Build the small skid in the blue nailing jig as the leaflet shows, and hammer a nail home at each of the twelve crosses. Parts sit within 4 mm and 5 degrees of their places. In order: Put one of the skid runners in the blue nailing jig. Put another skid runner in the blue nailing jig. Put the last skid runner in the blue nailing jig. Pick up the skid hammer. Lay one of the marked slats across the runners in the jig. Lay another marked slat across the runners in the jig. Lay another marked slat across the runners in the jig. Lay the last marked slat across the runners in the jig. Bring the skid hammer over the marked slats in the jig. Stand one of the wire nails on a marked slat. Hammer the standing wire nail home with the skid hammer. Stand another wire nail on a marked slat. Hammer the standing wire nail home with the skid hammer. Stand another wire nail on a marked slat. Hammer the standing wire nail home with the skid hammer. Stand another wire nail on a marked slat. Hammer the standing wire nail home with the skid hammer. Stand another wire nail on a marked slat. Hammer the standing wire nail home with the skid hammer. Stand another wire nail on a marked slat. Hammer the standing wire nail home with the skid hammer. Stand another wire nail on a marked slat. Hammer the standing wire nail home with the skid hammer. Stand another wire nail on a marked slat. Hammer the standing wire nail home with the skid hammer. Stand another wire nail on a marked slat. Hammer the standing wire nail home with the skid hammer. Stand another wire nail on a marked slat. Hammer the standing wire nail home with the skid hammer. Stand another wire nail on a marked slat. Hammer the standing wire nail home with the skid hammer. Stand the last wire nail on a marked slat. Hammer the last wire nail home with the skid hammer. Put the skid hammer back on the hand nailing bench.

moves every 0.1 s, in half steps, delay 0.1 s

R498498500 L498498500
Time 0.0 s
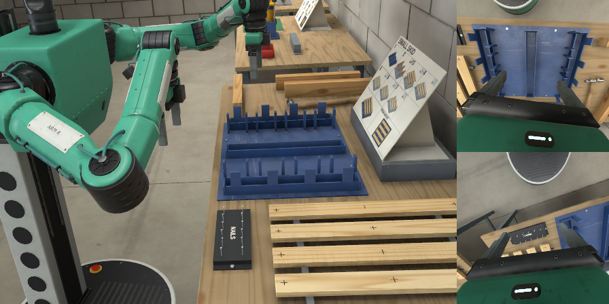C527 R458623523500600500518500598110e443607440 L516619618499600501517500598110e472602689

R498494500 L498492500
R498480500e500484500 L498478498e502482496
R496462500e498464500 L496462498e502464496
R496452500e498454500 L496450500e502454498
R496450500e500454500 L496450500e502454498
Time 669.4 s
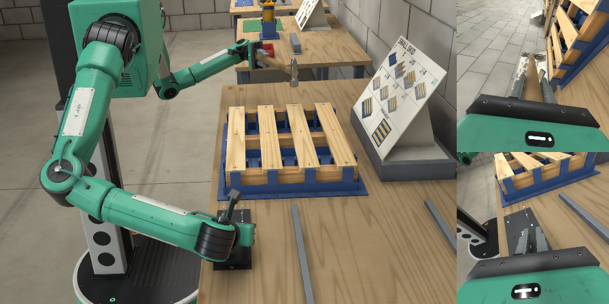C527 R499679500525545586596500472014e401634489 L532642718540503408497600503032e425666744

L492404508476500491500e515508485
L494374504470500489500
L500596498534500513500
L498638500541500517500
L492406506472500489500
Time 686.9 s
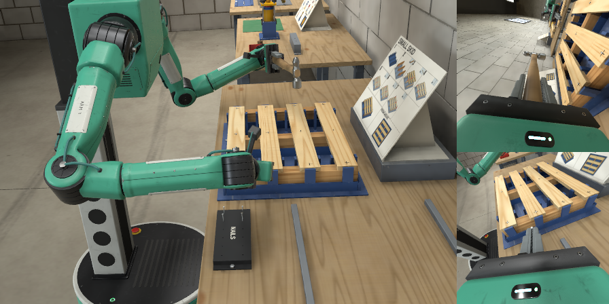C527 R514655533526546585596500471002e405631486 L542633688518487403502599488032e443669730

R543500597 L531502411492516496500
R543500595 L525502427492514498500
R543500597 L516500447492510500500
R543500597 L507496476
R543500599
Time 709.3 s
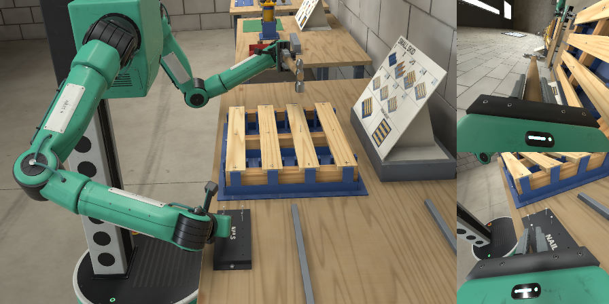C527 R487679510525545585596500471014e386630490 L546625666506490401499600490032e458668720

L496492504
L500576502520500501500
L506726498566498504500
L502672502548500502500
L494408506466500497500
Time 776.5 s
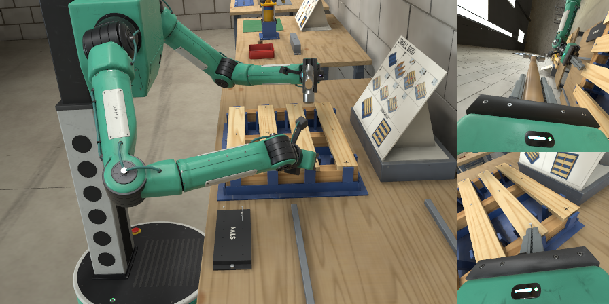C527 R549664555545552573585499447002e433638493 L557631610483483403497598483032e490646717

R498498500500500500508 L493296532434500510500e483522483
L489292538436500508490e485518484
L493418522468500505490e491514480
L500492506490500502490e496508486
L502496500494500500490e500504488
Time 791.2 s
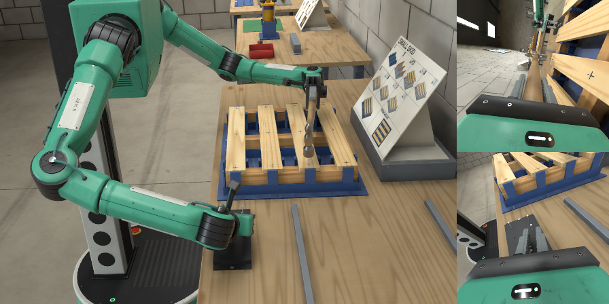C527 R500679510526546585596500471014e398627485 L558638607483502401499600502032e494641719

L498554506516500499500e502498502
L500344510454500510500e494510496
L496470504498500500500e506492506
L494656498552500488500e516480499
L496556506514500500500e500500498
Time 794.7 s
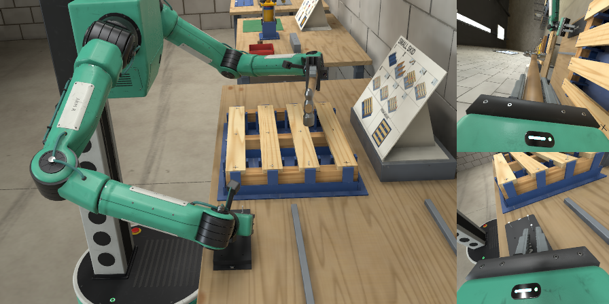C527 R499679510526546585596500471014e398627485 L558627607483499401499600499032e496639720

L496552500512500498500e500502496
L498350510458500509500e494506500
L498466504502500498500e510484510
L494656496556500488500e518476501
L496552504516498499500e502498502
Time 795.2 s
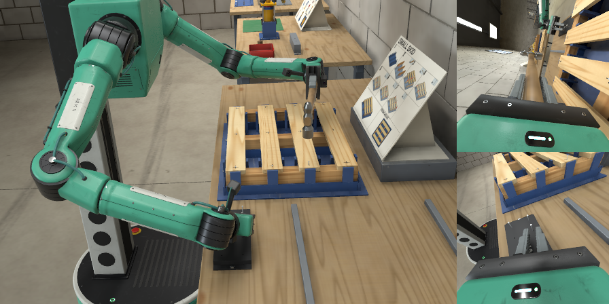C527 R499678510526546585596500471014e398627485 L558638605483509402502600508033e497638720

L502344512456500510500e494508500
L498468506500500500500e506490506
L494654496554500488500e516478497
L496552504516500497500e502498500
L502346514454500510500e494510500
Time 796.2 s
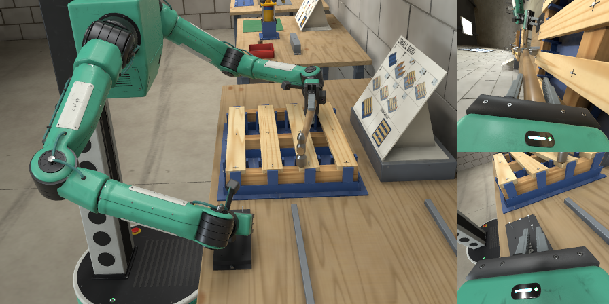C527 R499679510526546585596500471014e398627485 L557649605483518403502598518033e496639720

L496410512
L496492506494500502500
hold
L502496500
L516496495496500502500
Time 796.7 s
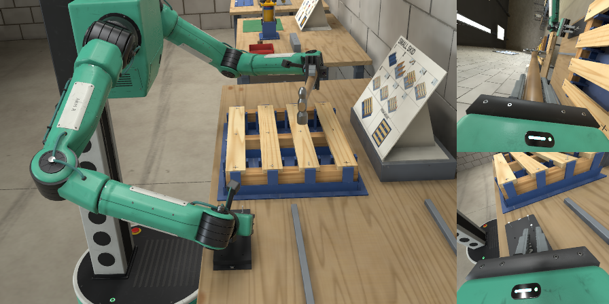C527 R499679510526546585596500471014e398627485 L558625607483497402499600497032e496639720

L528520489502500502500
L515652483542498491500e513490480
L496744486567498484500e510492490
L494556502512498498500e498502500
L498326514452500514500e496506500
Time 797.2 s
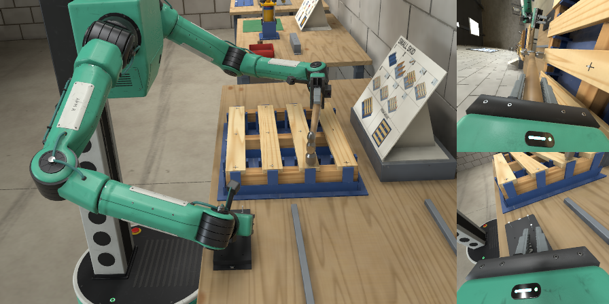C527 R499679510526546585596500471014e398627485 L562651604484521404505598520040e499637716

L503312516456502510500e506492502
L498410510480502503500e504496498
Le498504496
L500496504
hold
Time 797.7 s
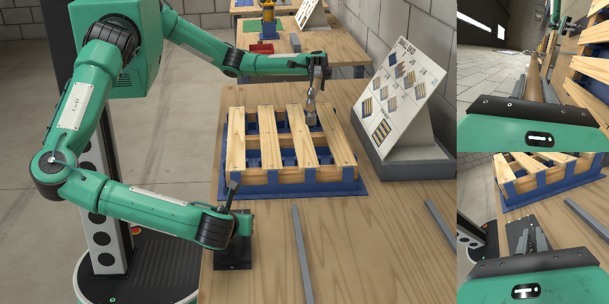C527 R499679510526546585596500471014e398627485 L562625605482497402498600497032e499637717

L496496502492500502500
L492494502490500502500
L488494502
L486578498518498493500
L486728488563500484500e508488502
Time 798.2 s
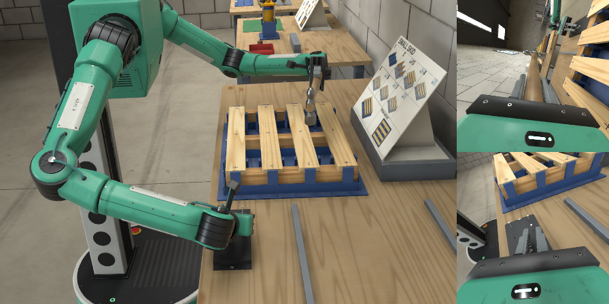C527 R499679510526546585596500471014e398627485 L561626606483496402497600497032e498638717

L490672494548500488500e510488500
L498402508466500507500
L498374510464500509500
L494590500540500491500e516480501
L492634498546500490500e512484502
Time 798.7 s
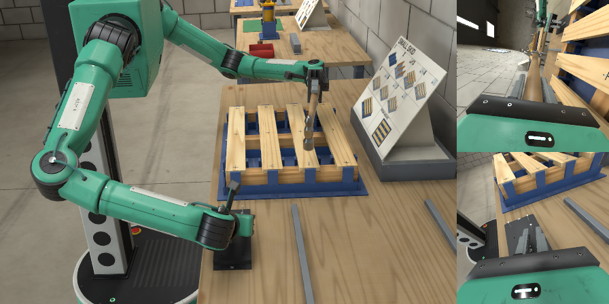C527 R499679509526545585596500471014e398627485 L560636605483506402500600506032e497638718

L500402510470500507500e496506500
L501294516440500514500e494510498
L499356516462500507500
L496454510
hold
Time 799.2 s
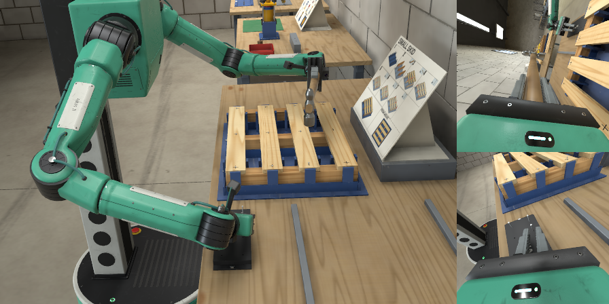C527 R499678510526546585596500471014e398627485 L559625606483497401498600497032e497638719

hold
hold
L494650488540500491500
L491756484571500484500e512488490
L492570500516500497500e504496502
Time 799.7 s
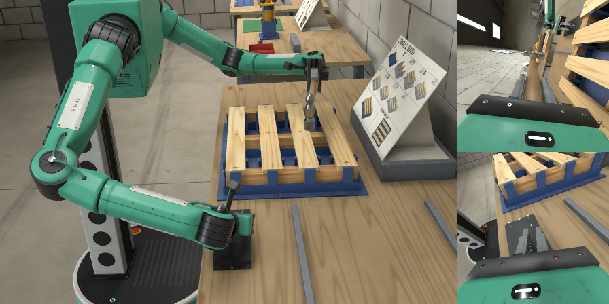C527 R499678510526546585596500471014e398627485 L559636605483509402502600509032e497638719

L496350514458500511500
L496468504502500500500
L492658494556500486500e520476497
L494556504516500497500
L501320520446500512500
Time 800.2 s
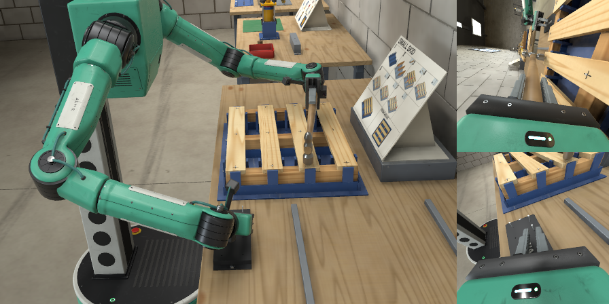C527 R499678510526546585596500471014e398627485 L558652604484522404504597522041e498637719

L499316520454500510500e498500504
L496410512e506490502
L498492506e502500496
Le500504492
L498494502492500500500
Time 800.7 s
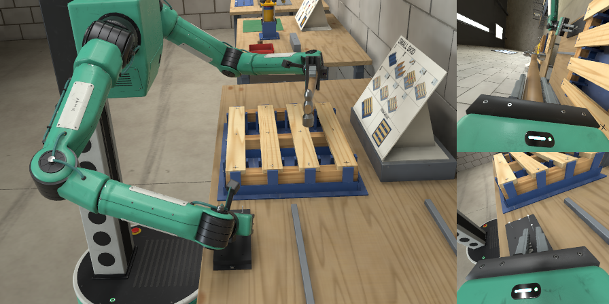C527 R499679510526546585596500471014e398627485 L558626606483499401499600499032e497638720

hold
L496494502490502502500
hold
L498522502500500500500
L498652492542498491500e508488506
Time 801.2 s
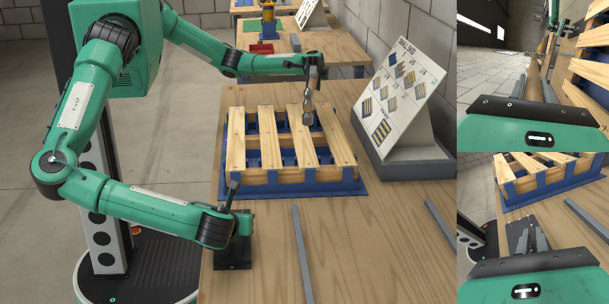C527 R499679510526546585596500471014e398627485 L558625606482497402499600497032e497638719

L496740488570498486500e518480497
L498550502512500498500
L497348516456500512500
L498466508502500500500e512480514
L494656496556500486500e524468501
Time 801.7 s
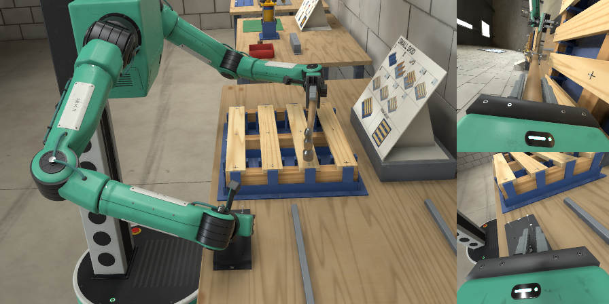C527 R500679509526546585596500471014e398627485 L558638606483505402500600505033e496640719

L498554506516500497500e504494504
L501342518454500510500e492508504
L498468508500500500500e506490508
L494654494554500488500e518480493
L494556502514500500500e500502498
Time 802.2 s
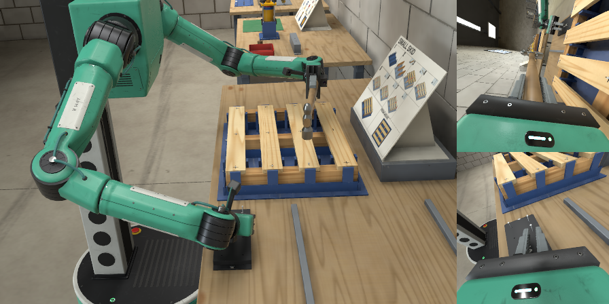C527 R499678510526546585596500471014e398627485 L558638606483510402502599510032e497637721

L501320518444500512500
L501312524448500510500
L496408514476500503500
L496492504
hold
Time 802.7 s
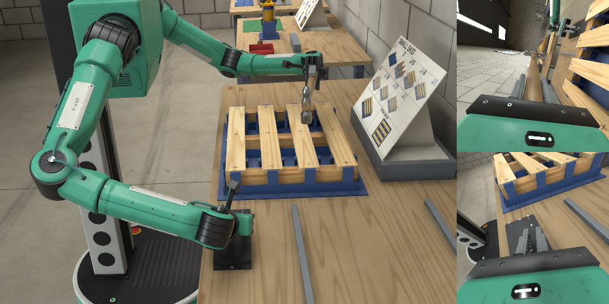C527 R499678510526546585596500471014e398627485 L558626608483496402499600496032e496639721

L500494502
L504496500
L508520496500500500500
L502650486540500493500e512488492
L494742486570500486500e516482493
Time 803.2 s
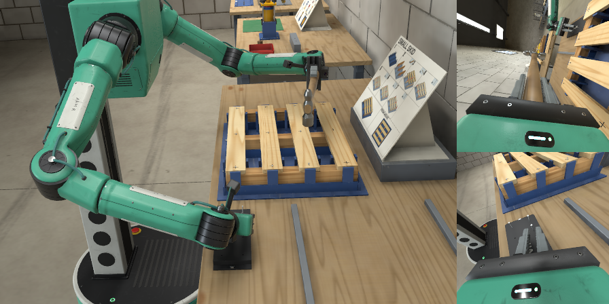C527 R499678510526546585596500471014e398627485 L559627607483499401499600499032e497638720

L496552504512500498500e502498500
L499352516458500511500e494506506
L498466508504498498500e510484512
L490656494558500486500e518476499
L494552504516500497500e502496502
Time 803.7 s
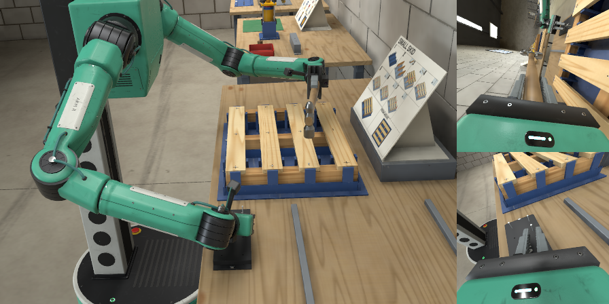C527 R499678510526546585596500471014e398627485 L559639606483509402502600509032e498637720

L503318518446500512500e492510502
L503312522450500510500e498504502
L496408514476500503500e502500496
L496492506e498506494
L500494502e502502492
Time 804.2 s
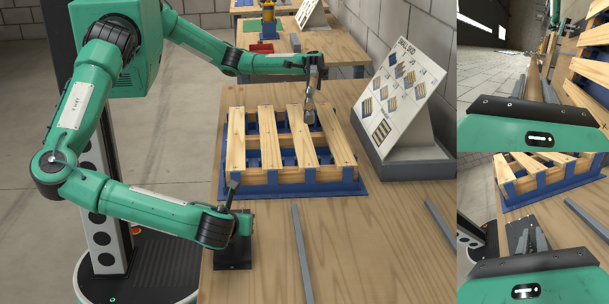C527 R499678510526546585596500471014e398627485 L559626608483495402498600496032e497638721

Le502504492
Le500506490
Le498508488
Le498508488
Le498510488
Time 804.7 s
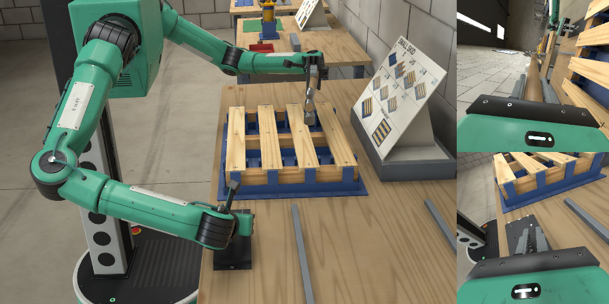C527 R499678510526546585596500471014e398627485 L559625608483497401498600497032e497637722

L496494500
L494578492520500495500
L491728482566500486500
L494670492548500490500
L498400510466500507500e496504502
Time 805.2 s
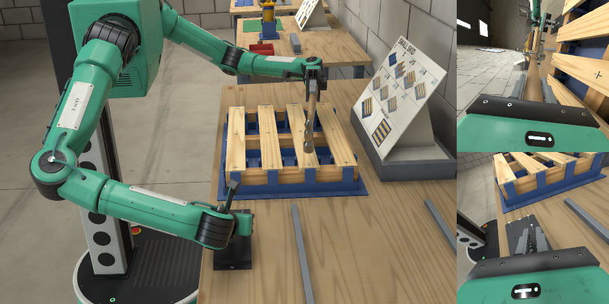C527 R499678510526546585596500471014e398627485 L558648606484521404504598521034e498636721

L498374514464500509500e500494512
L494588502534500493500e516480501
L492634498540500491500e510492496
L500402512468500505500e494512498
L500374514466500509500e496504504
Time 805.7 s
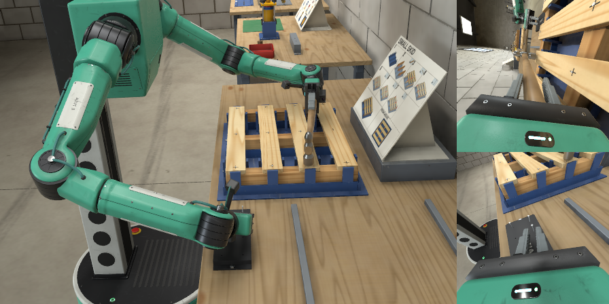C527 R499678510526546585596500471014e398627485 L557653606484523404504597522042e498636721

L494592500536500493500
L494634498540500491500
L500404512468500507500
L503292520440500512500e496504504
L499358518462500505500e506492506
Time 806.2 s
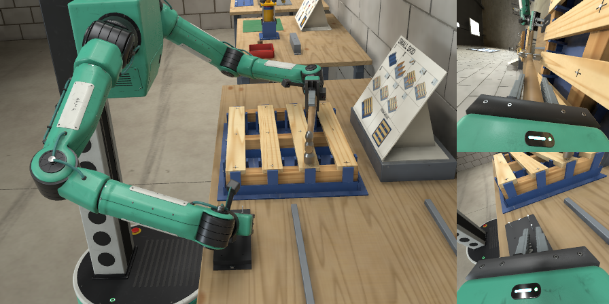C527 R499679510526546585596500471014e398627485 L558643607483511402501599511036e496639721

L496458508e502500496
Le500504492
Le500504492
Le498506492
Le498508490
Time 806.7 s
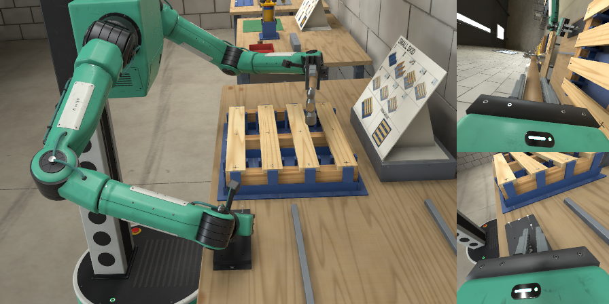C527 R499679510526546585596500471014e398627485 L558626608483497401499600497032e497637723

Le498508488
Le498510490
L492494500e496510492
L488520498500500500500e496510496
L488650486542500493500e506496496
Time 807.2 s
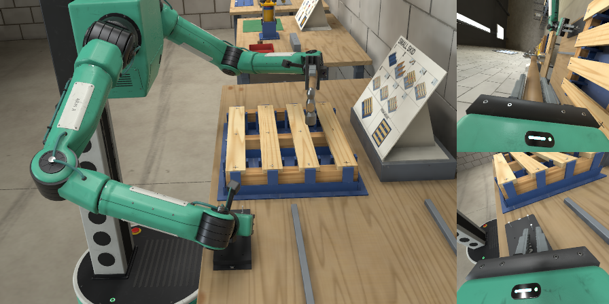C527 R499679510526546585596500471014e398627485 L558626608483497401499600497032e497637723

L493742484572500488500e515488483
L498554500514500498500
L499352516460500509500
L500462506504500498500e514476514
L496652492556500488500e528462501
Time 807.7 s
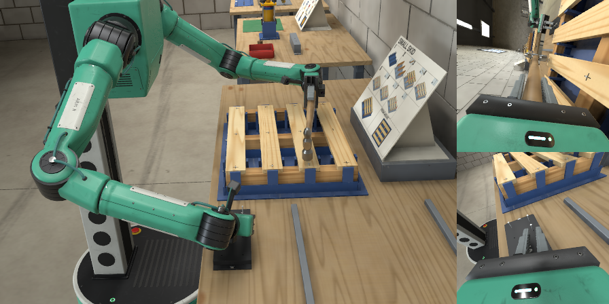C527 R500679509526546585596500471014e398627485 L557639607483506402500600506033e495640721

L498550506516498499500e506492504
L501318520446500510500e490512504
L501314522456500508500e496504504
L496406514482500503500
hold
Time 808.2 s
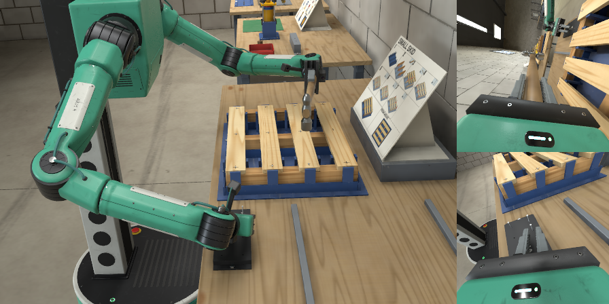C527 R499679510526546585596500471014e398627485 L557626608483498401500600498032e496637723

hold
hold
L496494502492500500500
L500492502
L508494502
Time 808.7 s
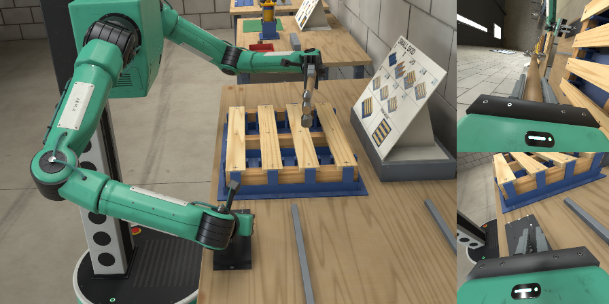C527 R499679510526546585596500471014e398627485 L557626609483499401499600499032e496637723

L510576494518500497500
L499728482564498488500e516484489
L494670492546500490500e512488496
L498404514466500507500
L498376514464500509500
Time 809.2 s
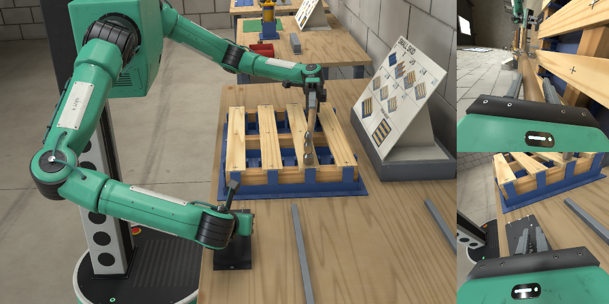C527 R499678510526546585596500471014e398627485 L558653606483524404505597523043e498636721

L492594500536500493500
L492636496542500491500e512484498
L500404510468500505500
L505292522440500512500
L501360520464500507500
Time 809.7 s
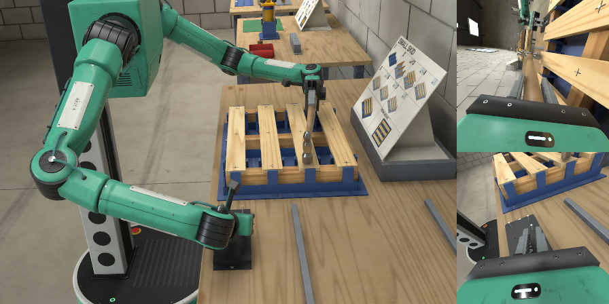C527 R500679509526546585596500471014e398627485 L558643607483511402502599511036e496638721

L496456510
hold
hold
hold
L498492500492500502500
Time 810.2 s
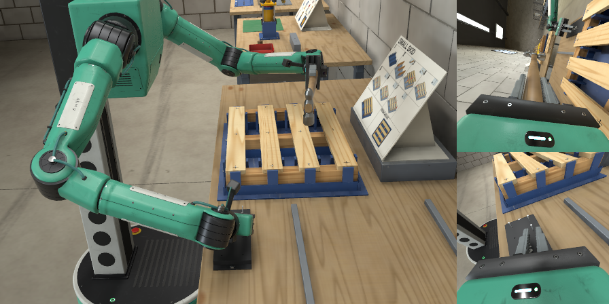C527 R499679510526546585596500471014e398627485 L559626609483498401499600499032e496638722

L498518494500500502500
L493650484542500495500e514486498
L491740484570500488500
L498552502512500498500
L499352516456500512500e496504506
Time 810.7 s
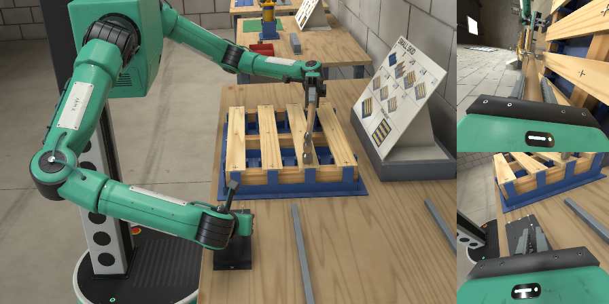C527 R499678510526546585596500471014e398627485 L558651606483522404503598522039e498636721

L498466506502500500500e514474514
L492656494558500486500e522472497
L496554504520500497500e504498500
L502344514456500510500e492510504
L498468506500500500500
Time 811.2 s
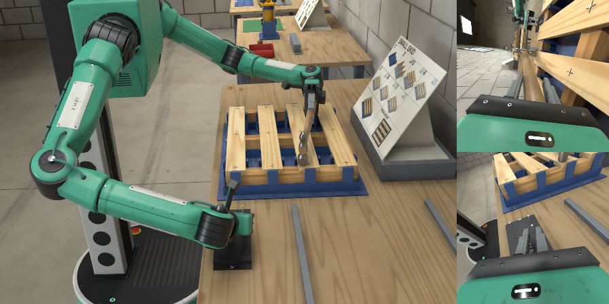C527 R499679510526546585596500471014e398627485 L558649607483518403501598519034e497637722

L492656494554500488500
L496552502514500498500e502498500
L502322514446500510500e494506504
L503314520454500508500e498500504
L496412512480500501500
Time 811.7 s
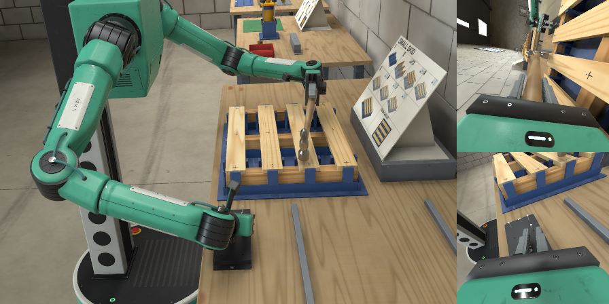C527 R500679510526546585596500471014e398627485 L558636608483506402498600506036e497637723

L496492506496500502500
hold
hold
hold
hold
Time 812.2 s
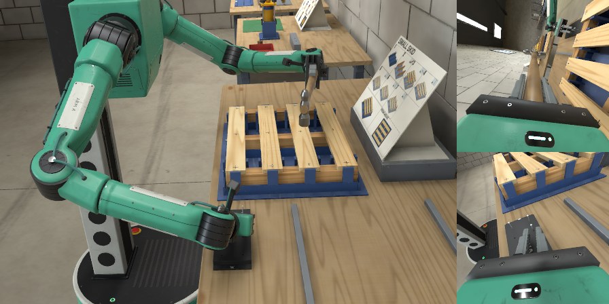C527 R499679510526546585596500471014e398627485 L558626609483500401498600500032e497636723

L496496500
hold
hold
hold
L510494500492500500500
L520518497500500498500
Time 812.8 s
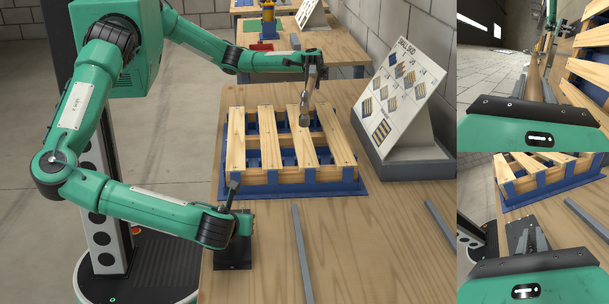C527 R499679510526546585596500471014e398627485 L558626609483500401498600500032e497636723

L510650486540500489500e512490486
L491742484567498484500e512488490
L492550502510500498500
L499350518456500512500
L498464508502500500500e510482512
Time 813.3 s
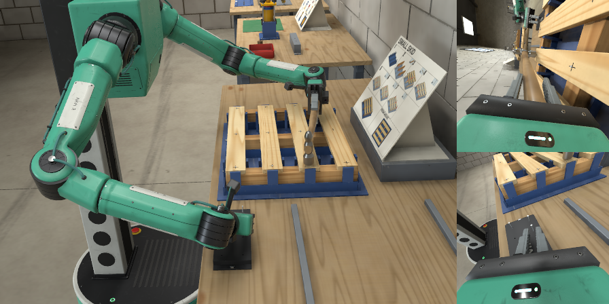C527 R499679510526546585596500471014e398627485 L560650606483517403503599517034e497637719

L488656494554500486500
L494554502514500498500
L505320516448500514500e498504502
L505312520452500512500e506490508
L498410512478500503500e506492500
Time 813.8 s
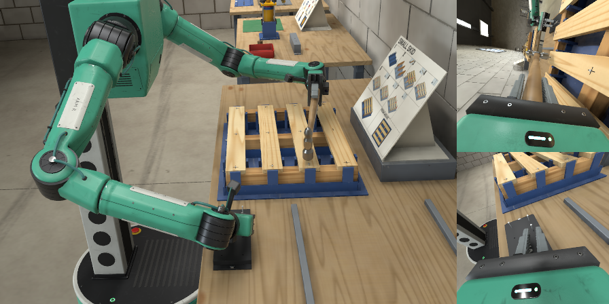C527 R500679509526546585596500471014e398627485 L560636607483505402499600505035e497637721

Le500504494
Le502502492
Le500506492
L498494504
L498494504494500500500
